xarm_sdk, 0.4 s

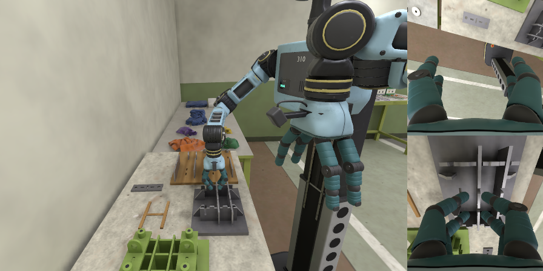R 395 -45 106, -2 0 -100, -97 24 2, 18, tips 19 -17 131, 19 18 131, -19 18 131, -19 -18 131. L 343 382 391, 0 0 -100, 0 -100 0, 112, tips 19 66 131, 19 -66 131, -19 -66 131, -19 66 131. Base. Camera 587 637 583, -20 -92 -35, -97 23 -3
right.set_servo_cartesian([394.8, -44.7, 106.5, 178.7, 0.0, -104.1])
right.set_gripper_position(139)
right.move_thumb(18.6, -16.9, 131.2)
right.move_index(18.6, 17.5, 130.8)
right.move_middle(-18.6, 17.6, 131.2)
right.move_ring(-18.6, -17.5, 130.5)
left.set_servo_cartesian([342.8, 382.3, 391.4, 179.9, 0.1, 0.0])
left.set_gripper_position(850)
left.move_thumb(18.6, 66.1, 131.0)
left.move_index(18.6, -66.1, 131.0)
left.move_middle(-18.6, -66.1, 131.0)
left.move_ring(-18.6, 66.1, 131.0)
base.move(0.0, 0.0, 0.0)

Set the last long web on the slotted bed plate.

right.set_servo_cartesian([432.1, -140.1, 142.5, 179.1, -0.5, -104.1])
right.set_gripper_position(140)
right.move_index(18.6, 17.6, 130.7)
right.move_middle(-18.6, 17.4, 131.5)
left.set_servo_cartesian([342.9, 381.5, 391.7, 180.0, 0.0, -0.1])
